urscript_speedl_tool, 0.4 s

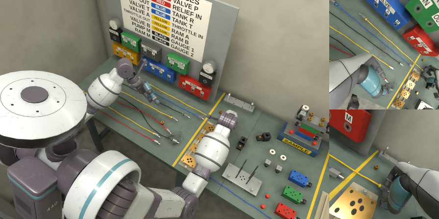R 378 1268 819, 3 100 3, 56 -4 83, 5, tips 24 39 133, 27 75 135, 8 54 93. L -26 1100 862, 66 40 -63, 4 -86 -50, 15, tips 22 -33 153, 23 -83 155, 9 -54 93. Base. Camera 2067, 1 80 59, 100 -2 0

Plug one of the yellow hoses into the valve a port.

speedl(in_tool([0.000, 0.000, 0.000, 0.00, 0.00, 0.00]), a=5) # right
rq_move(255) # right
set_thumb([0.002, 0.017, -0.009]) # right
set_index([0.003, -0.015, -0.009]) # right
set_middle([-0.001, -0.003, -0.010]) # right
speedl(in_tool([0.000, 0.000, 0.000, 0.00, 0.00, 0.00]), a=5) # left
rq_move(221) # left
set_thumb([0.000, 0.000, 0.000]) # left
set_index([0.000, 0.000, 0.000]) # left
set_middle([0.000, 0.000, 0.000]) # left
set_base([0.000, 0.000, 0.000])
